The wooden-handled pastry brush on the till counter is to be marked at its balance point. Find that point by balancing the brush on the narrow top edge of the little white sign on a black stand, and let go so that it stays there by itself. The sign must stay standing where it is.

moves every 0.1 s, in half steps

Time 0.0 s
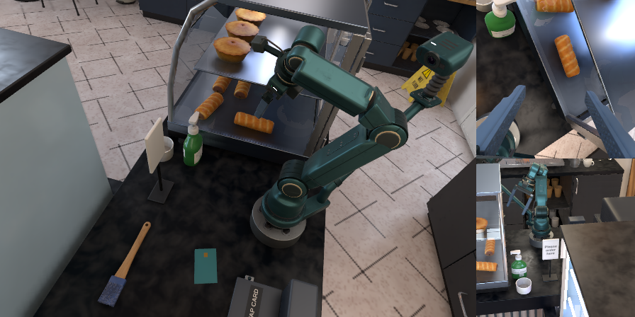C547 R534608397495588548564466569080

R500500500500500500466
R497504496497506501500
R493508492495518502500
R484518483490538502500
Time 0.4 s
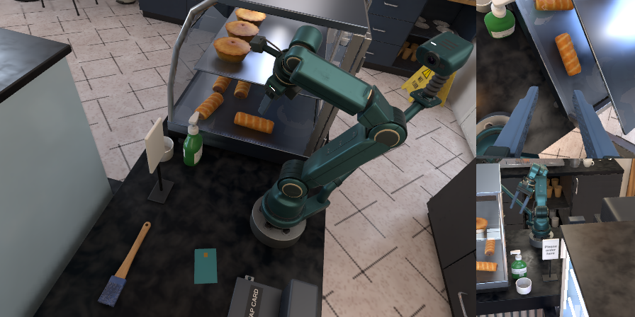C547 R534609396497589546568468566046

R476526472485560503500
R468536461484580505500
R460544450484596505500
R453550442485608503500
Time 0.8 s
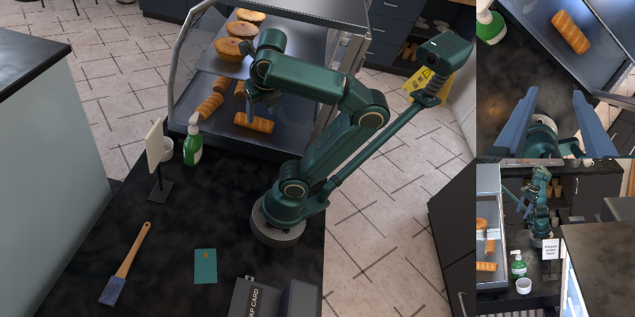C547 R528615390513592536591474532046

R448552435486616502500
R443554431487620503500
R443554428490624502500
R440554424491626500500
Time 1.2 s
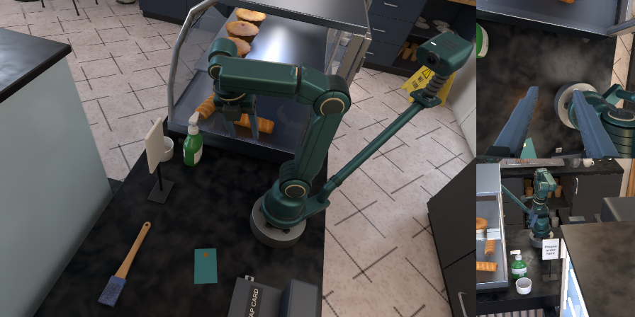C547 R519624379530594514592475470046

R436554422493626496500
R435554422494626495500
R430554422492626494500
R427552422493626492500
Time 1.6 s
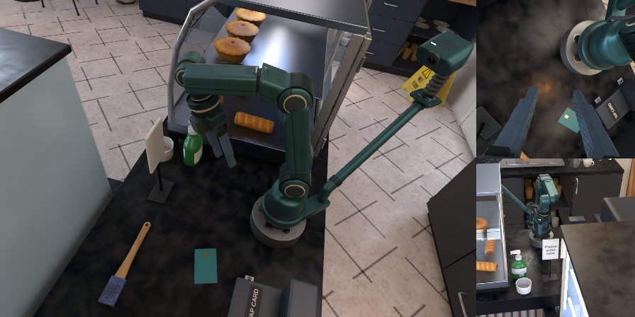C547 R508633366534593487550470419046

R425550423491626491500
R424548425490626488500
R421546426491626486500
R420546428490626484500
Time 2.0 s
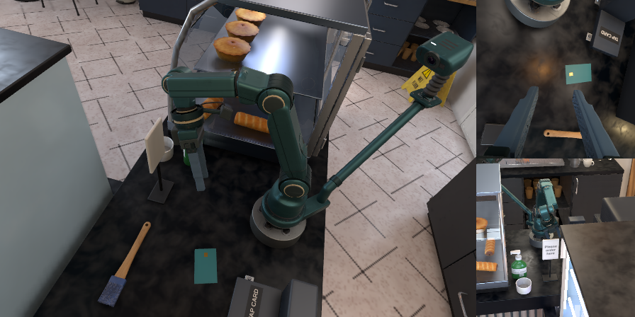C547 R496641354523590462484465408046

R419546429489626481500
R417546433487626478500
R416546437485626477500
R414546440483624476500
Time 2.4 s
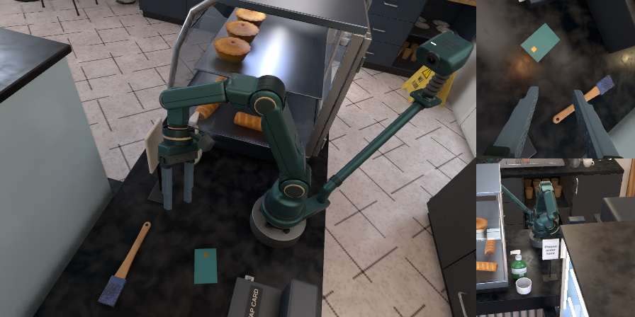C547 R482648343501585447425466444046

R414546445484624474500
R414550449483624471500
R414554454480626469500
R414562458475620465500
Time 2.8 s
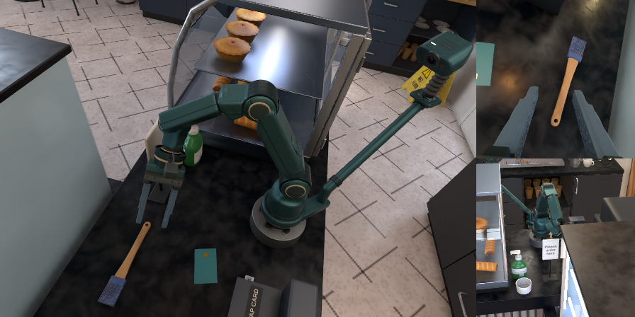C547 R468657334477581447403479509046

R414570463471610460500
R429570468473582466500
R451564473481550479500
R473546482
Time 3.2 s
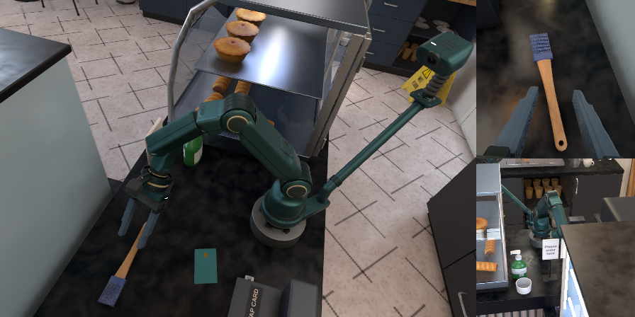C547 R457668329468579448414500552046

R488526489
R495510497500502500500
hold
hold
hold
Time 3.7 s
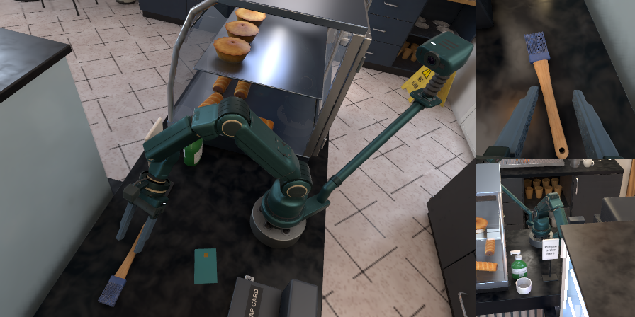C547 R456670328467579448415500553046

R505508491500498500496
R509518482
R511530479
R508534484
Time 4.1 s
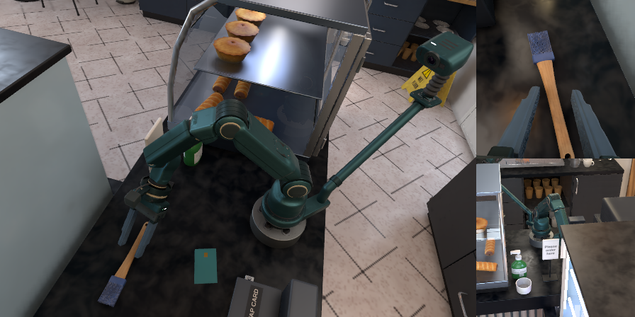C547 R457673326468579448415500553042

R505532489500498500500
R503526495
hold
R500508500
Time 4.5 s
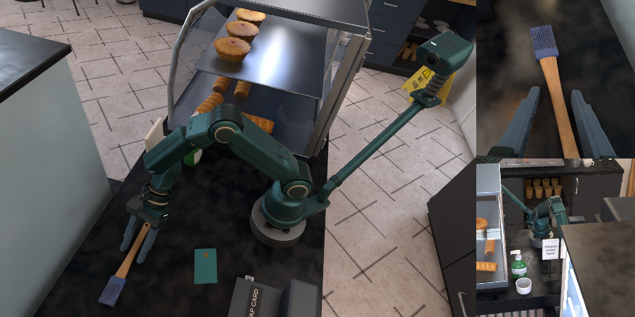C547 R458677325468579447415500552042

hold
R499500502500500500486
R500500500
hold
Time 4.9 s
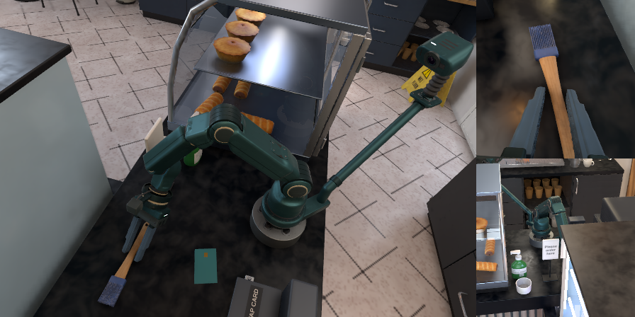C547 R458677325468579447415500552028

hold
R500500500500500500486
hold
hold
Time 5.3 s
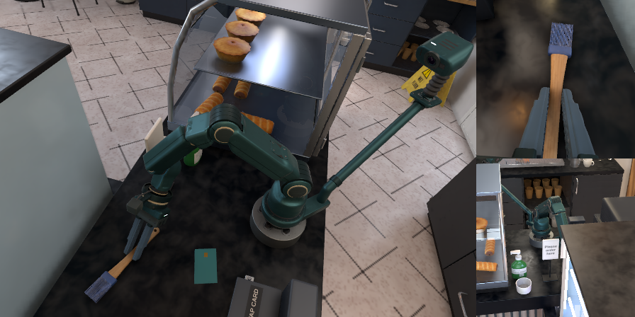C547 R458677325468579447415500552016

hold
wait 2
R500480500502502501500
R504458502501504503500
R509424509502512505500
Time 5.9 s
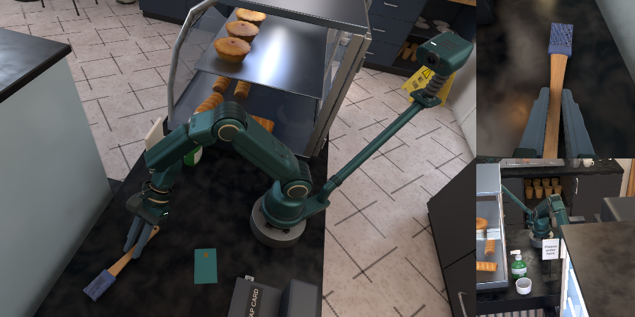C547 R458673325467579448415499553016

R517398520503522508500
R525378531501530512500
R531368541500536513500
R534366549494538515500
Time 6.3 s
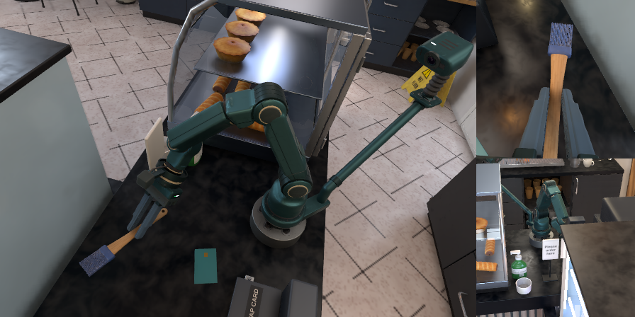C547 R462654330454577455426494566016

R534366556491540513500
R533368562488540514500
R531370567486540513500
R531372572486542513500
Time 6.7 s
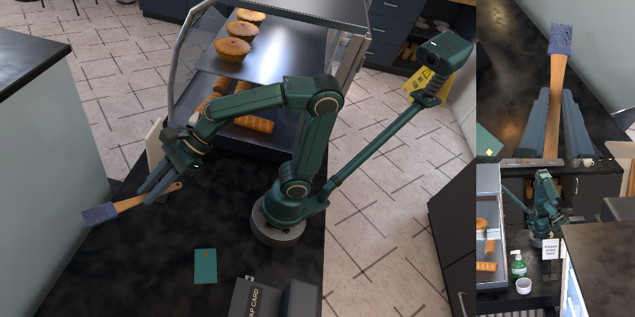C547 R468632340438569463443493582016

R529376580487544512500
R528382591489548508500
R526394603490552502500
R523420617495558488500
